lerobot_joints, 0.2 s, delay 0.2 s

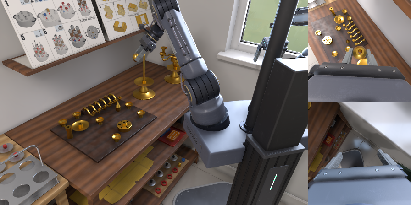R joints -9 -17 -5 131 -30 56 26, 307 -271 304, 26 -5 -97, -17 -98 0, 110. L joints 1 37 5 83 -64 81 -60, 527 366 274, -3 64 -77, 100 4 0, 40. Torso joints 540. Base. Camera -704 604 799, 81 -23 -54, -25 -97 3
{"right_j1.pos": -9.3, "right_j2.pos": -16.8, "right_j3.pos": -5.3, "right_j4.pos": 130.5, "right_j5.pos": -30.3, "right_j6.pos": 55.6, "right_j7.pos": 26.4, "right_grip.pos": 100, "left_j1.pos": 1.2, "left_j2.pos": 36.8, "left_j3.pos": 5.4, "left_j4.pos": 83.2, "left_j5.pos": -64.2, "left_j6.pos": 81.0, "left_j7.pos": -59.8, "left_grip.pos": 36, "t1.pos": 540.2, "forward.pos": 0.0, "left.pos": 0.0, "turn_left.pos": 0.0}

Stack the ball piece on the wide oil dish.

{"right_j1.pos": -9.3, "right_j2.pos": -16.8, "right_j3.pos": -5.3, "right_j4.pos": 130.6, "right_j5.pos": -30.2, "right_j6.pos": 55.7, "right_j7.pos": 26.3, "right_grip.pos": 100, "left_j1.pos": -5.5, "left_j2.pos": 45.5, "left_j3.pos": 6.5, "left_j4.pos": 63.6, "left_j5.pos": -62.3, "left_j6.pos": 91.6, "left_j7.pos": -66.4, "left_grip.pos": 28, "t1.pos": 540.3, "forward.pos": 0.0, "left.pos": 0.0, "turn_left.pos": 0.0}
